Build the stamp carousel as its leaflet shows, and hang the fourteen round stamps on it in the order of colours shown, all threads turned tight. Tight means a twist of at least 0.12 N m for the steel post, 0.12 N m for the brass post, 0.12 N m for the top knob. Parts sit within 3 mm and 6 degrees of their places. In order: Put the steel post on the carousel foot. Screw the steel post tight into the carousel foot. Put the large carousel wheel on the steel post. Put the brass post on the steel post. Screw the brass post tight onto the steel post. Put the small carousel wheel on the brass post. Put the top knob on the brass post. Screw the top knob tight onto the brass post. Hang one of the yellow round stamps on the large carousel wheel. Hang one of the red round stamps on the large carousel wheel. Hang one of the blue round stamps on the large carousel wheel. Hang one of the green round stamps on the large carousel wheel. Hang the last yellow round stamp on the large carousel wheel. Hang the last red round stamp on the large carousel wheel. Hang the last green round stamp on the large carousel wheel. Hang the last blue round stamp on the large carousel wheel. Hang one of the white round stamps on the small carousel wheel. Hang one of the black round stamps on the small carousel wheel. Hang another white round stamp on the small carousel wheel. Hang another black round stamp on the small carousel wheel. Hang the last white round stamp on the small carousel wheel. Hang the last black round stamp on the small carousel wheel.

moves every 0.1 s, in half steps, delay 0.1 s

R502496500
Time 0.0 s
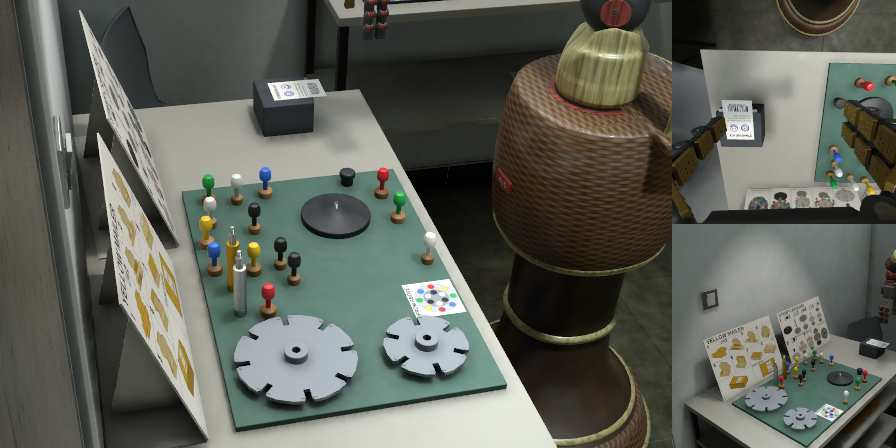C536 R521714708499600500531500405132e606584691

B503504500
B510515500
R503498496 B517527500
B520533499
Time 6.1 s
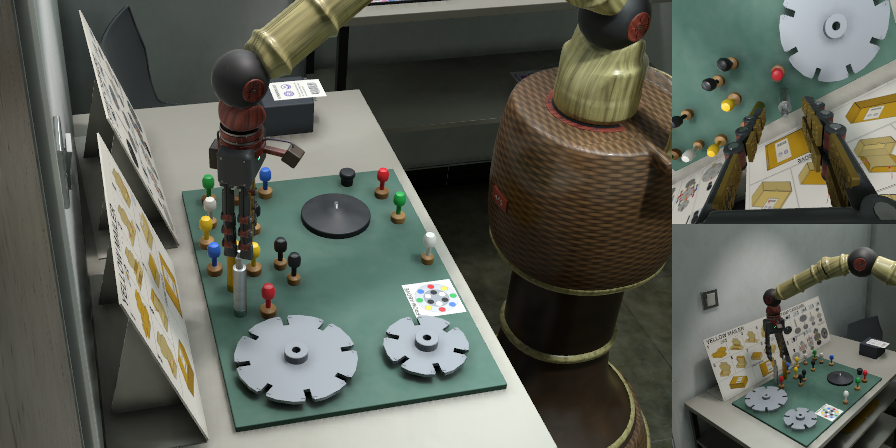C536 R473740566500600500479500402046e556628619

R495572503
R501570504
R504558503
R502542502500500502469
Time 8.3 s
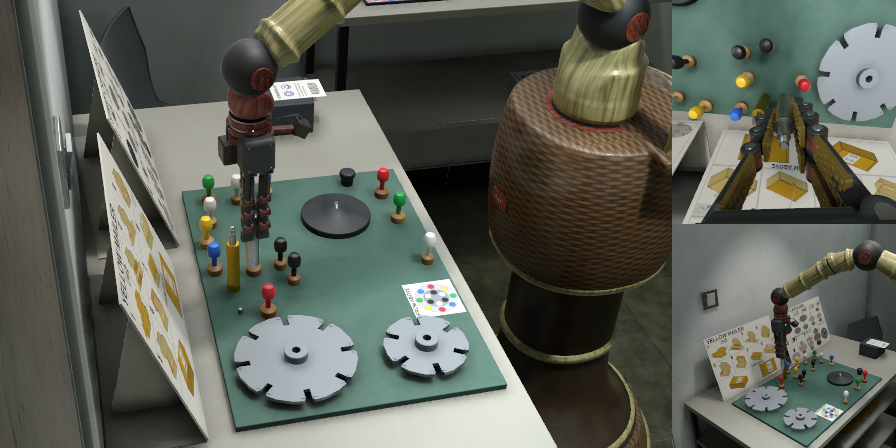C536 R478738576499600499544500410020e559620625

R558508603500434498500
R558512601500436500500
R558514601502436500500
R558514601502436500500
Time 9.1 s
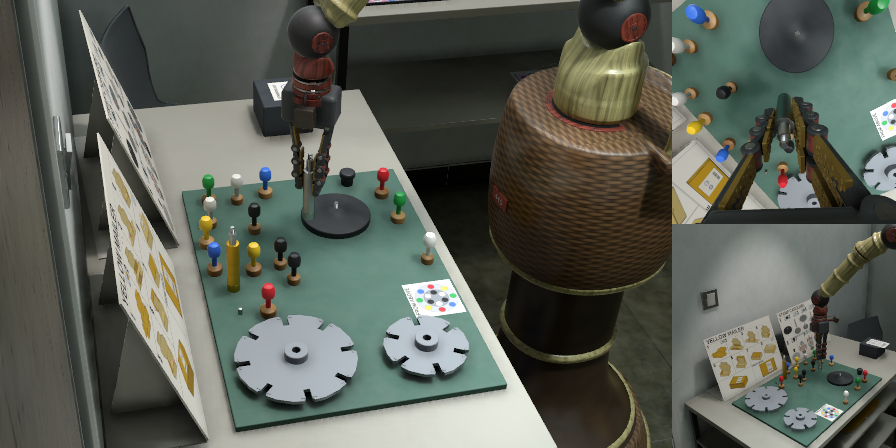C536 R500744616500600500598500480020e572603645

R551520592500442500500
R541516570502454500500
R527508547502468500500
R512502522
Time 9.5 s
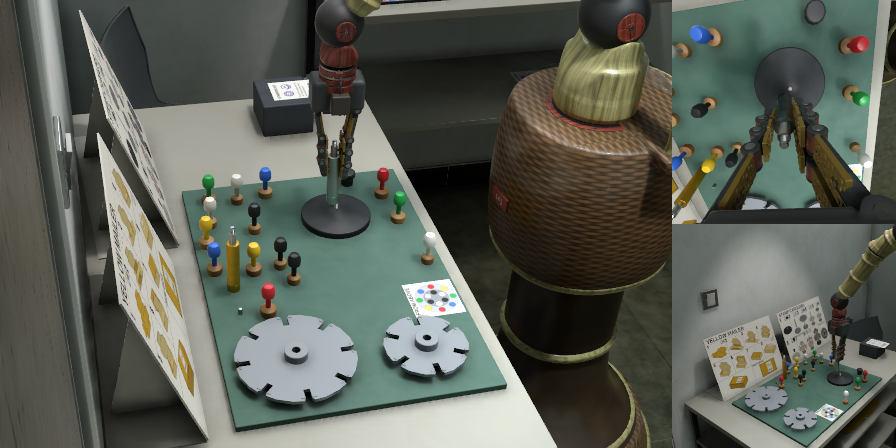C536 R510748634500600499598501519020e577600653

hold
R502498500500500498500
hold
R502496502
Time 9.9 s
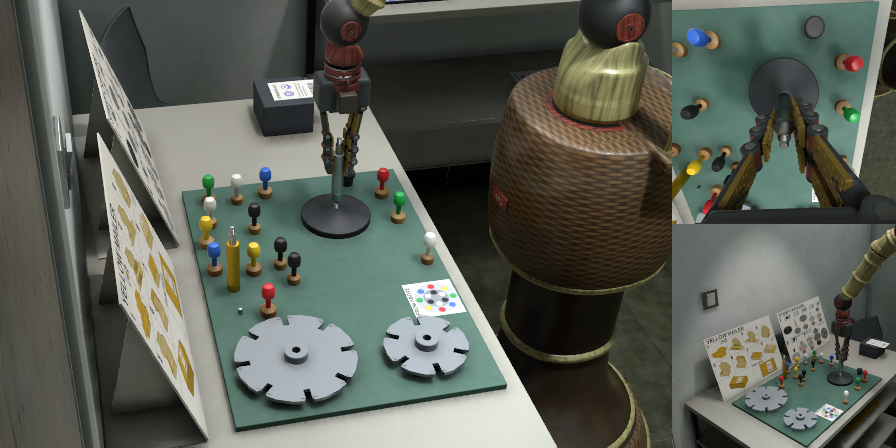C536 R512749636500600500597500525020e577600654

hold
R500496502500500502500
R500500500
R500504500
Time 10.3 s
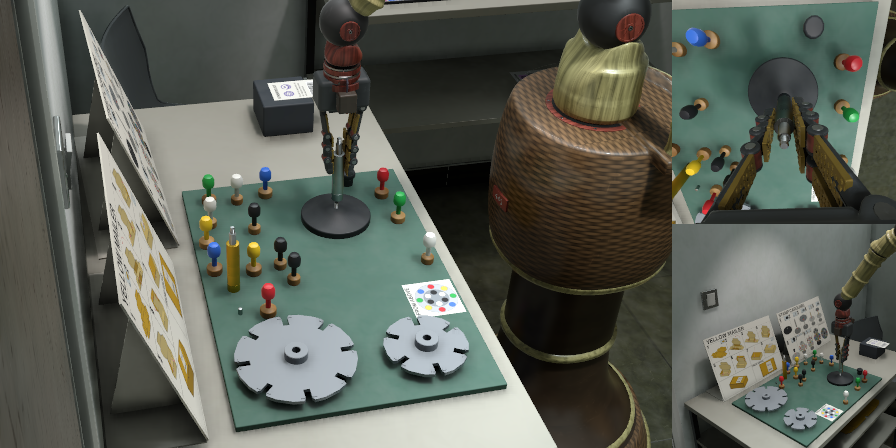C536 R511749636500600500597500525020e577600654

R500508500
R500508502
R500506502
R502506502
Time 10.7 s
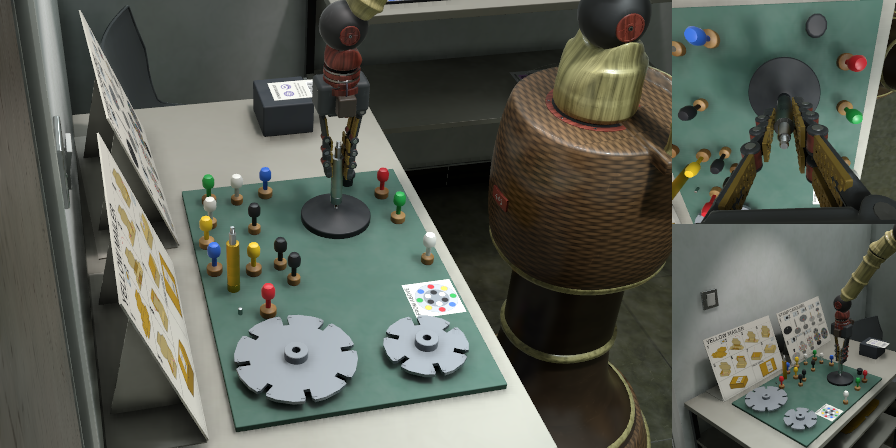C536 R511751636500600500597500526020e576601654

R502508502
R502508502
R502506502
R500496502
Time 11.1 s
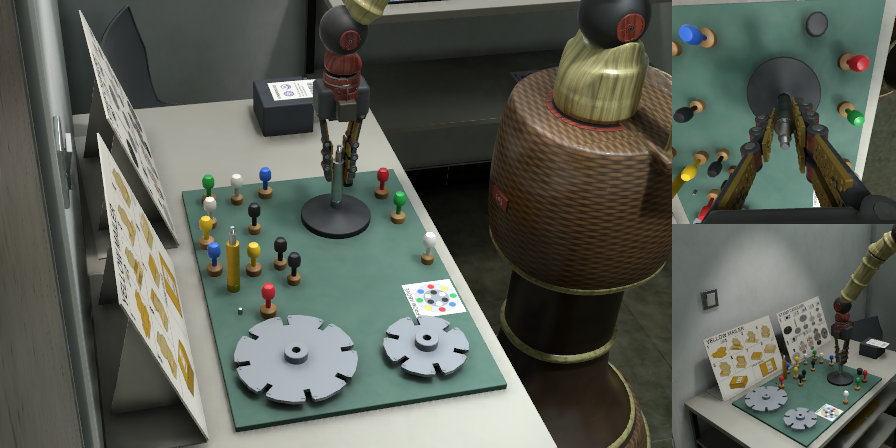C536 R511752636500600500597500526021e575602654

hold
hold
hold
hold
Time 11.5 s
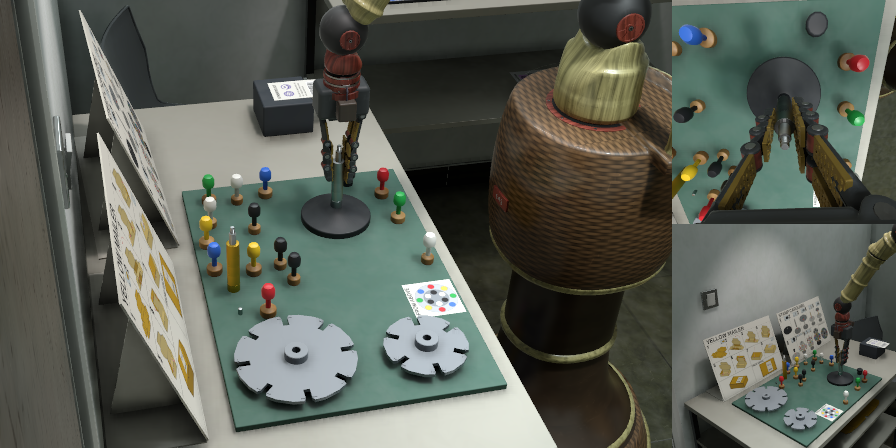C536 R511752636500600500597500526020e575602654

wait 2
R500498502500504502500
R500498502500524502500
R498498502500550500500
R498498502500582500500
R500498502500604500500
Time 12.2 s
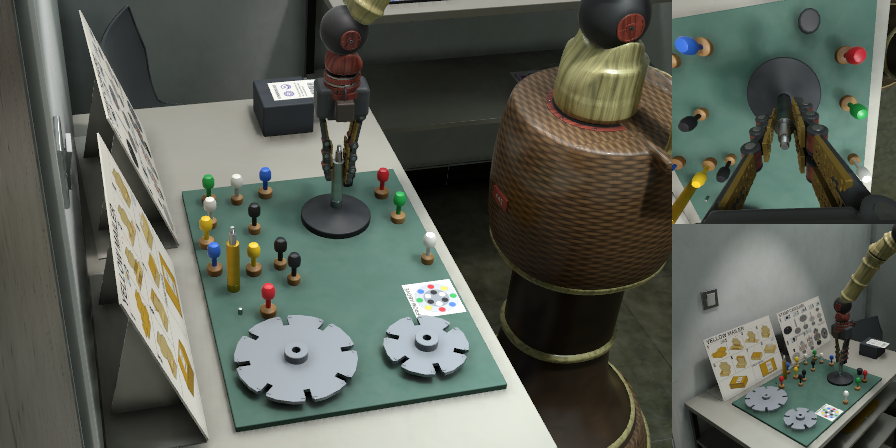C536 R511753636500600500599500510020e575602654

R500498502500616502500
R500498502500618502500
R500498502500618502500
R500496502500620500500
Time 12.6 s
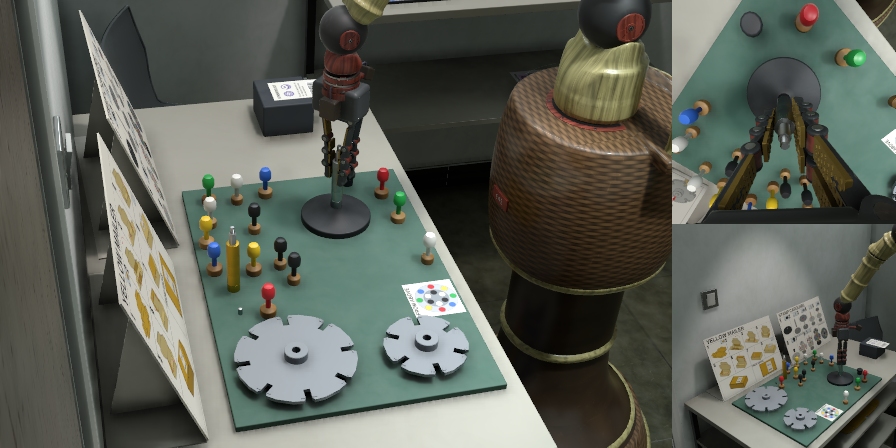C536 R511753636500600500580500440020e575602654

R500496502500620500500
R500496502502620500500
R500496502502618502500
R500496500502618502500
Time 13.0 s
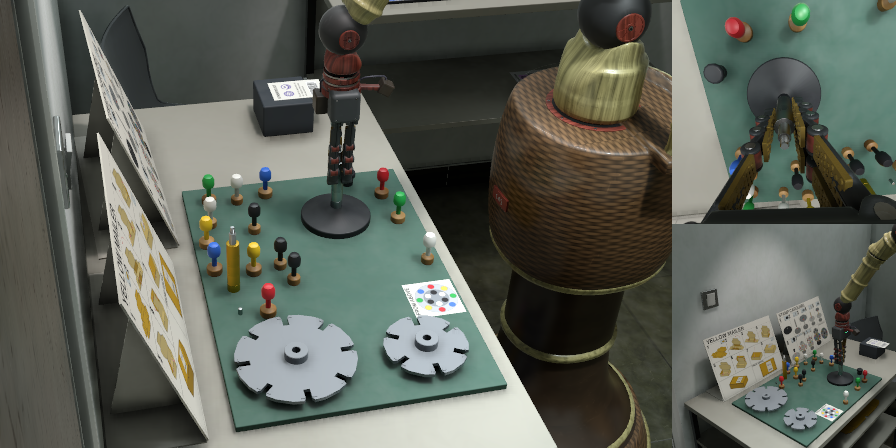C536 R511753636500600500511500401020e575602654

R498496500500618502500
R498496502500620502500
R498496502500620502500
R498496500500620502500
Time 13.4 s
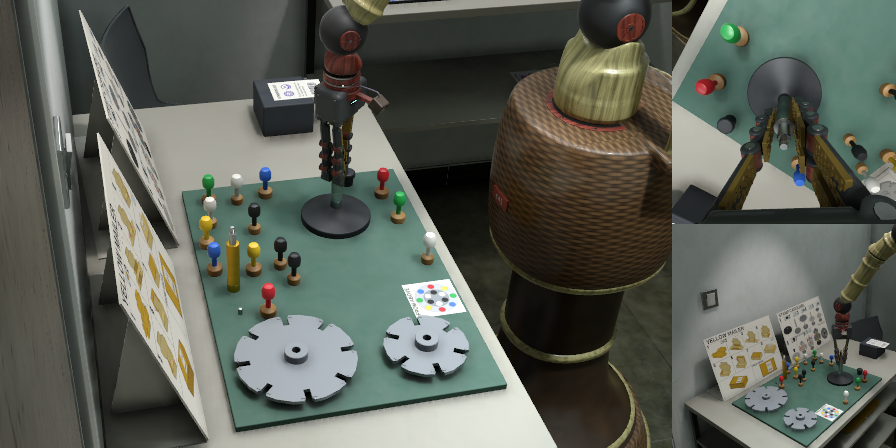C536 R512753636500600500436500423020e575602654

R498496500500618502500
R498496500500618502500
R498496502500620502500
R498496502500620502500
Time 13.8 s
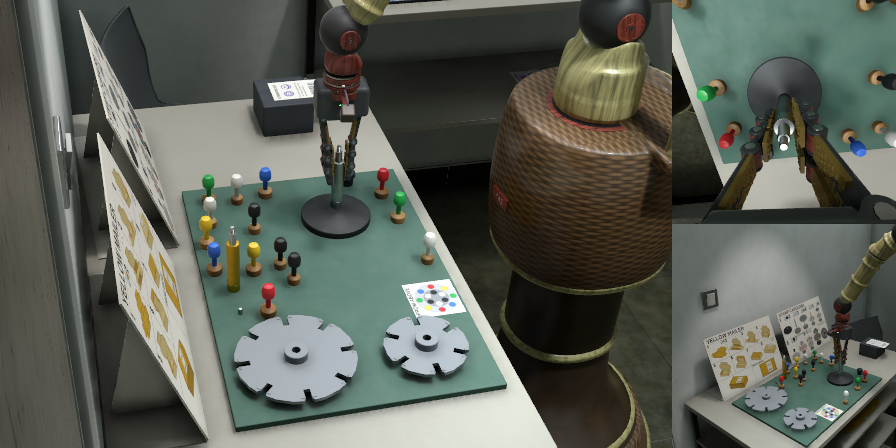C536 R512753636500600500400500493020e575602654

R498496502500620502500
R498496502500616502510
R498496502500598502500
R498496502502574500500
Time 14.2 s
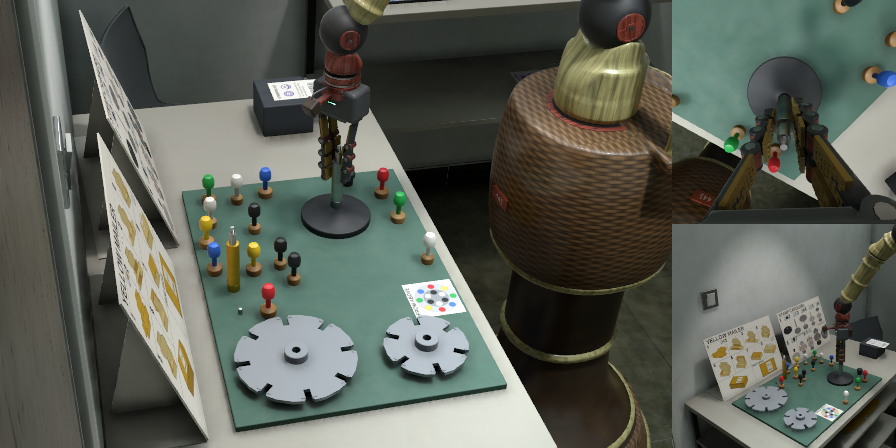C536 R512753636500600500426500568020e575602654

R498496502502542500500
R498496502500518502500
hold
hold
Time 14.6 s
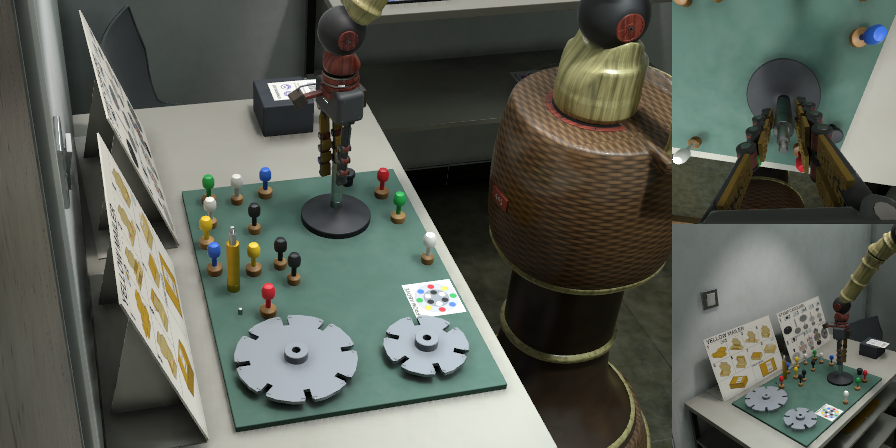C536 R511753636500600500454500589030e575602654

hold
hold
hold
R502498502500476500500
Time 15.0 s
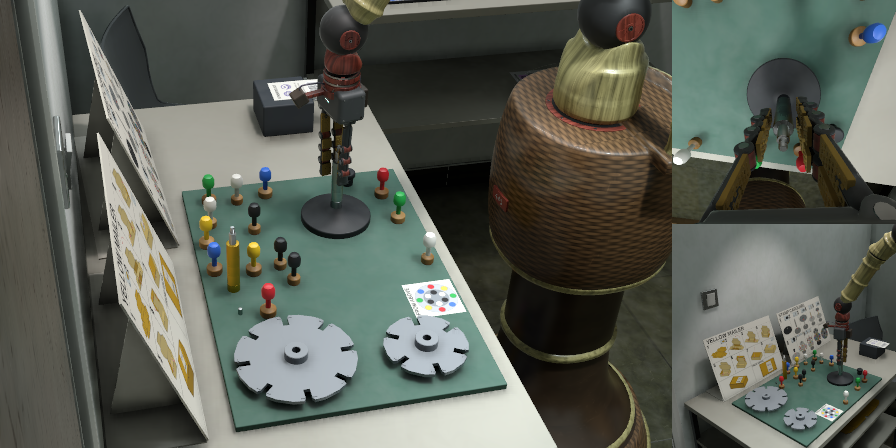C536 R511753636499600500454500589031e575602654

R502498502500448500500
R502496502500416500500
R502496500500394500500
R502496500500382500500
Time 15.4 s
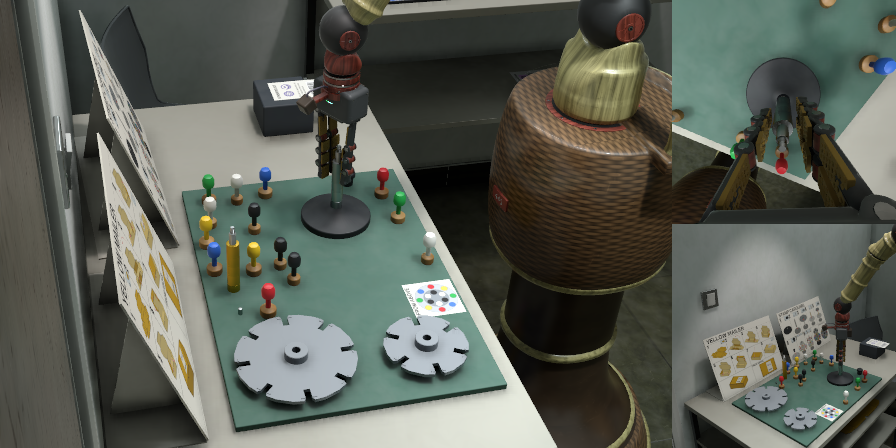C536 R511753636500600500423500563030e575602654

R502498502500380500500
R502498502498380500500
R502496502498378500500
R502496502500378500500
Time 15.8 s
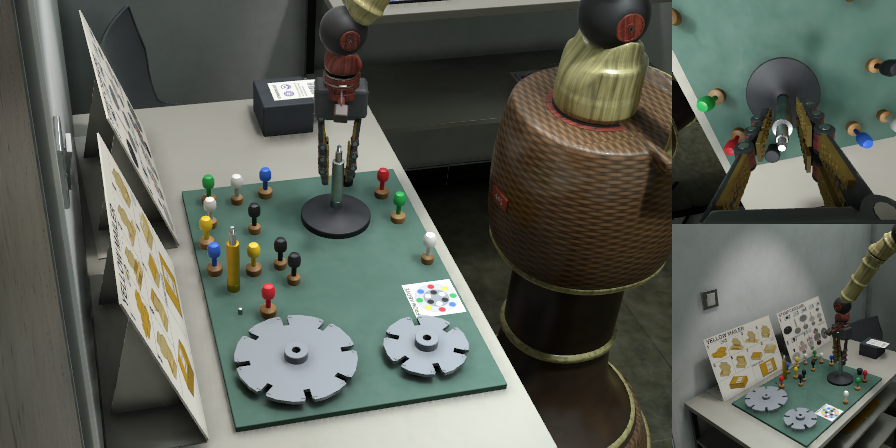C536 R511753636500600500401500486030e575602654

R502496502500378500500
R502498502500380500500
R500498502500380500500
R502498502500380500500
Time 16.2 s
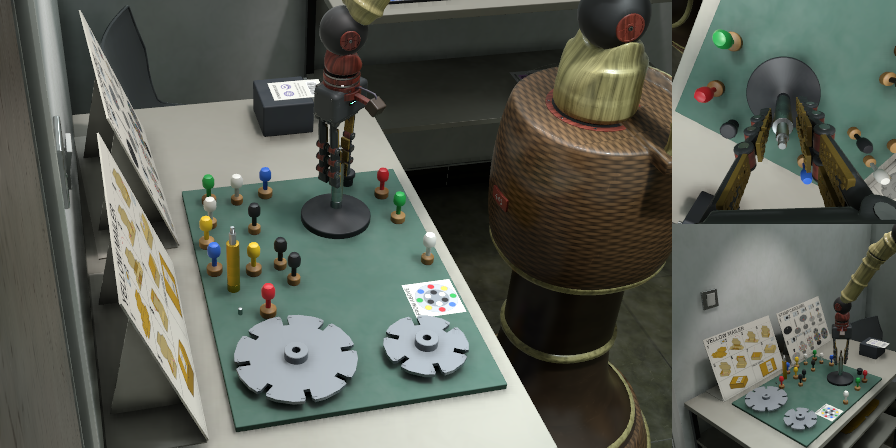C536 R511753636499600500444500417030e575602654

R502496502498380500500
R502496502498378500500
R502496502500378500500
R502498502500378500500
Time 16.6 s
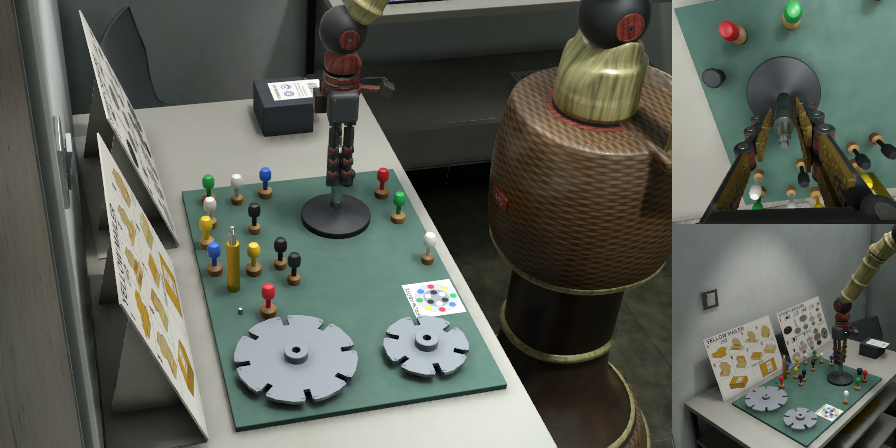C536 R511753636500600500524500403030e575602654

R502496500500380500500
R500496502500380500500
R500496502500380500500
R502498502498380500500
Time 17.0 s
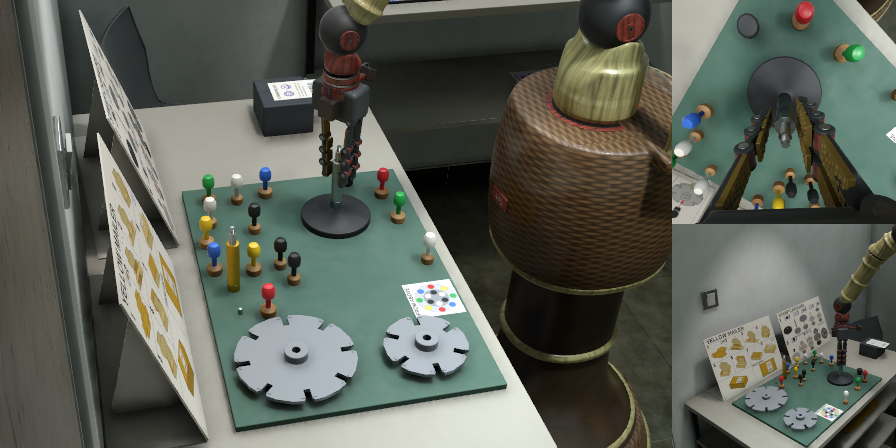C536 R511753636500600500588500453031e575602654

R502498502498380500500
R502498502500378500500
R502496502500378502500
R502496500500378500500
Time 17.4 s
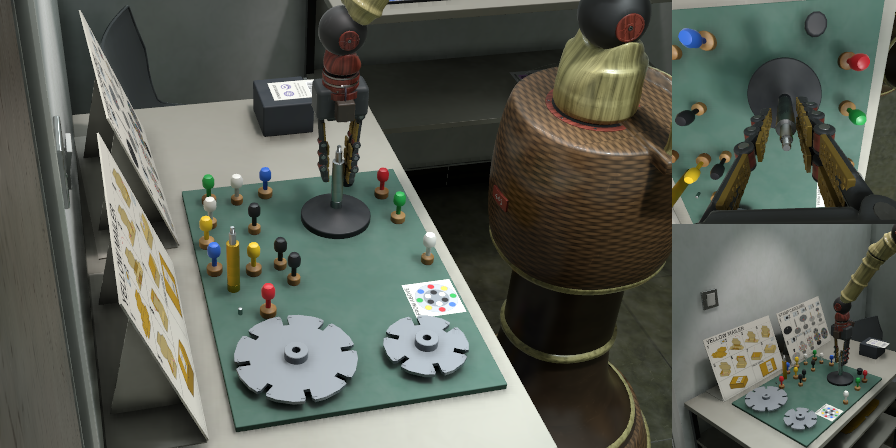C536 R511753636500600500594500533030e575602654

R502496502498380500500
R502498502498380500500
R502498502498384500488
R502496502500400500500
